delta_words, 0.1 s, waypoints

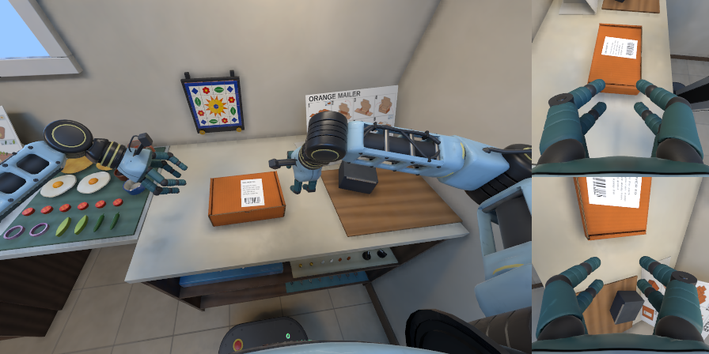R 90 389 356, -6 90 43, -12 -43 89, 50, tips 18 -33 131, 19 33 131, -19 33 131, -19 -33 131. L -244 383 340, 69 71 16, 23 1 -97, 40, tips 19 28 131, 19 -28 131, -19 -28 131, -19 29 132. Base. Head -8 48. Camera 584, 0 74 67, 100 0 0

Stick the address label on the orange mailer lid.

R right 31 up 14 away 3 tipnear 3 tipright 1 open 1t500500500i500500500m500500500r500500500 L left 11 up 7 near 5 tipnear 1i500500500m500500500r500501500 B500500500 E497500
